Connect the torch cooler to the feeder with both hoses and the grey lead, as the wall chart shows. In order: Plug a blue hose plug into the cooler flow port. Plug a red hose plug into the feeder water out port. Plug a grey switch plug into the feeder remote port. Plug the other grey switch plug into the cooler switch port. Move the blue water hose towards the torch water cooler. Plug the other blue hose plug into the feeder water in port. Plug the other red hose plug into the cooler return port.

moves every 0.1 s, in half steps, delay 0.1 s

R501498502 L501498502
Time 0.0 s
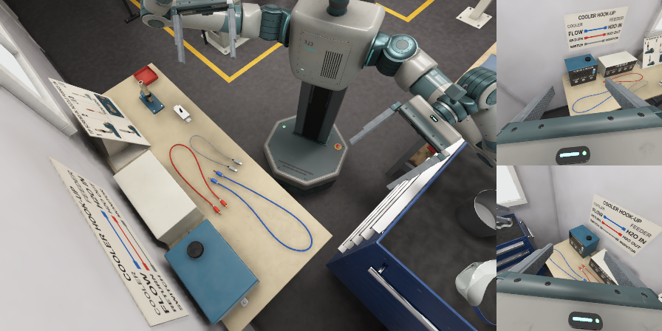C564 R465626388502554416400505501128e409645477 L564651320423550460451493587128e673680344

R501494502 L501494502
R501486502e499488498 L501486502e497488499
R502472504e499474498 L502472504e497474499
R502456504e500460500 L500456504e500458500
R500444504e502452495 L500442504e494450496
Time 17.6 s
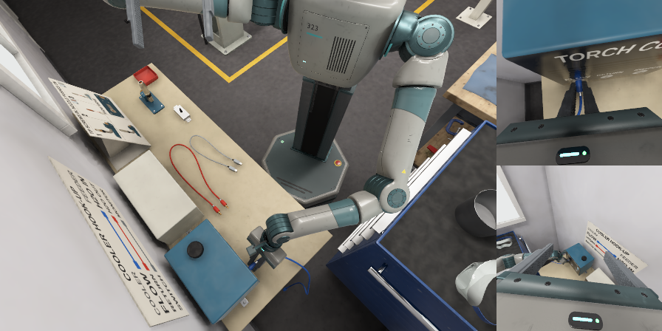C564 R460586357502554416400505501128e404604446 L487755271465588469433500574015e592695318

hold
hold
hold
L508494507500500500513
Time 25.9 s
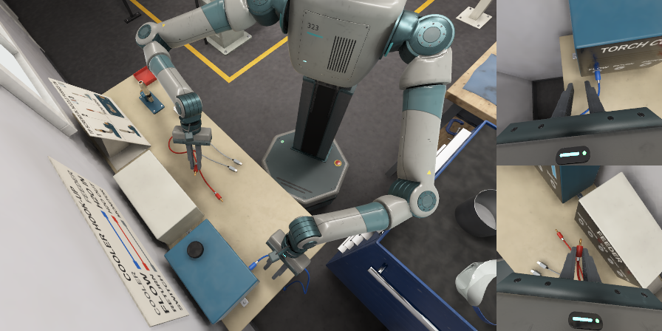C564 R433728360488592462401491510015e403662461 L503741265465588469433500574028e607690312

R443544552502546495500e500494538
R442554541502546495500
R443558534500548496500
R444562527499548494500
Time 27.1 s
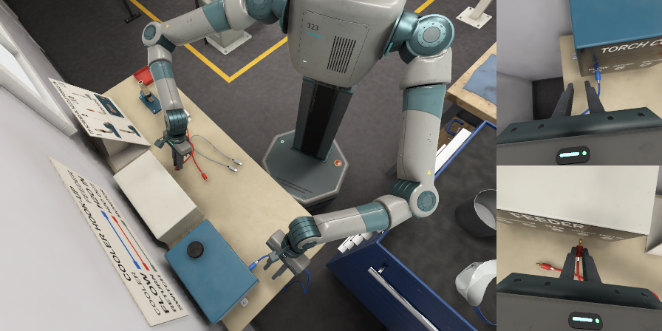C564 R406753372475594477432500574015e405668468 L503741265465588469433500574028e607690312

hold
hold
R496498497500498500500
R490496494
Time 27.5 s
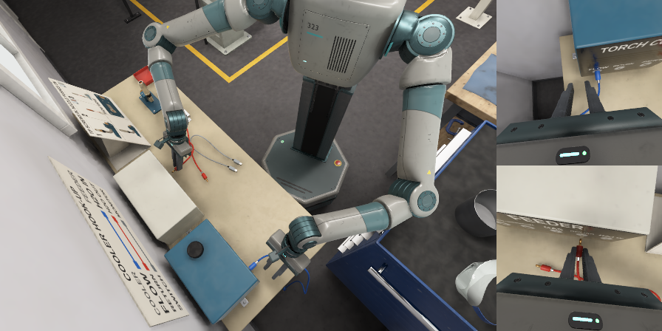C564 R406754372474594477433500575015e405668468 L503741265465588469433500574028e607690312

R482496486499498498500
R478496482
R477498480
R479498479
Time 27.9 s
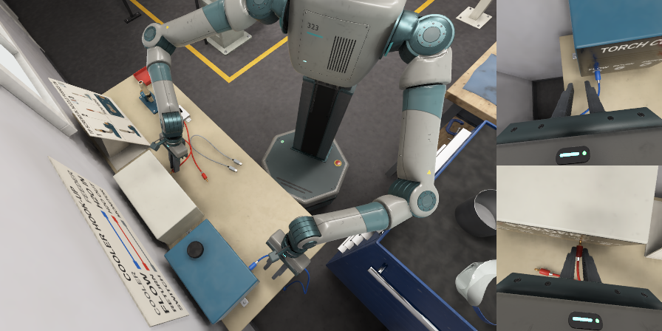C564 R403754370476594477432501574015e405668467 L503741265465588469433500574028e607690312

R475496476
R475496476
R476494478
R481496483
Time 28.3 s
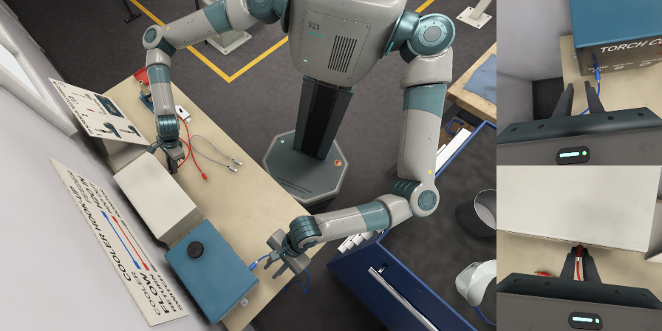C564 R400754368477595478432501574015e405669464 L503741265465588469433500574028e607690312

R494494496
R504494505
R505494506
hold
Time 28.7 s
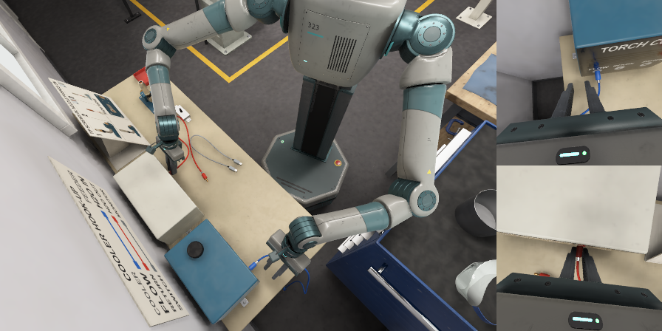C564 R400754367476595478433500574015e405669464 L503741265465588469433500574028e607690312

hold
hold
R506494504499500503514
hold
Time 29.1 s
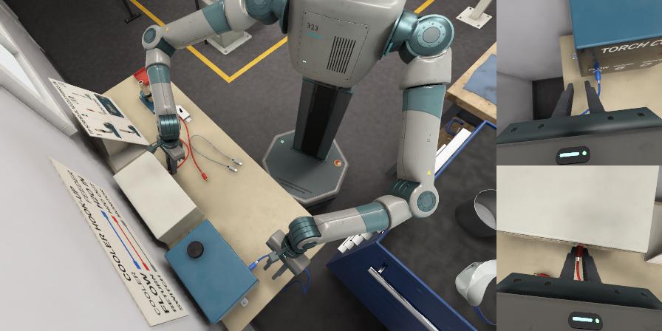C564 R400754368476594477432501574015e405669465 L503741264465588469433500574028e607690312

hold
hold
R512490506 L498496510501506502500
R527470516 L491490527501516506500
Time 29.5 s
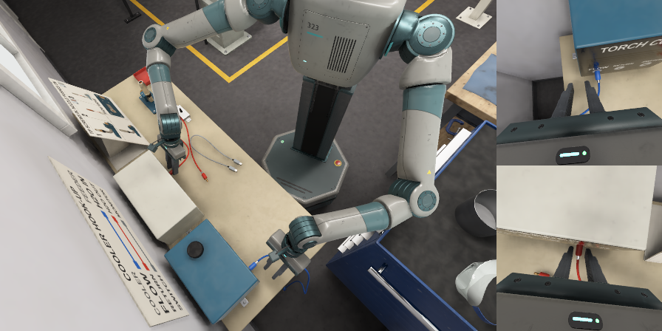C564 R401753368475594477433500574029e405669466 L503741265465588469433500574028e607690312

R542456522500492500500 L483486544501528511500
R551456522501476502500 L480482554501536515500
R552466521501462502500e492470526 L478480560500540518500
R553476519499452503500 L476478560501542520500
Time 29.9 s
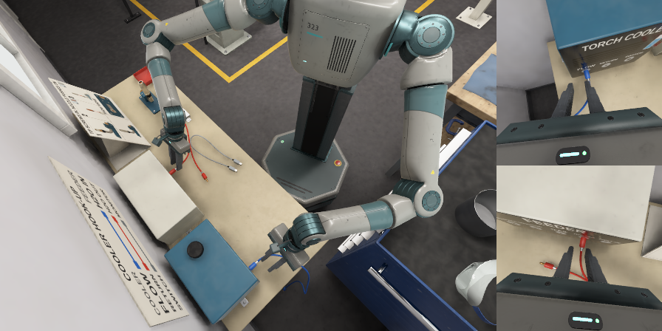C564 R407747371476594475427500568029e404666469 L500739272455586475446496584028e611690312

R553480519499450503500 L477480562502542517500
R556484520499450503500 L477480562502542517500
R556486520499450503500 L476480565502542517500
R558488519499450503500 L478478564501544520500
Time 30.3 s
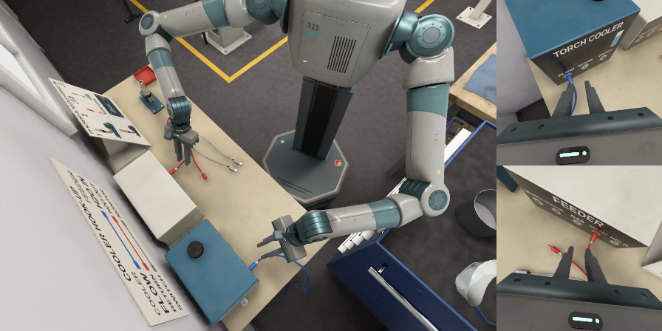C564 R416744374483593468410498544029e404661474 L495736283442581489469491595028e616691313

R558490519499452503500 L478478564501544520500
R561492520501452502500 L479478563502542519500
R561492520499452503500 L480478565502542517500
R558494519499450503500 L480478565502542517500
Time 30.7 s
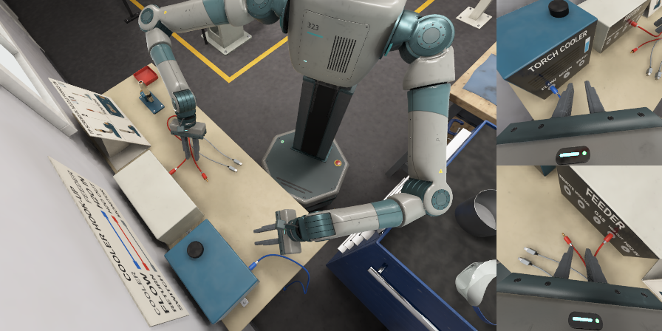C564 R426743377491593464401497516029e404659478 L491733293433574505495489599028e618692314

R561494520499450503500 L480478565500542518500
R559496521499450503500 L480478565502542519500
R561498520499450503500 L482478564502542519500
R560500518499450503500 L483480566502542517500
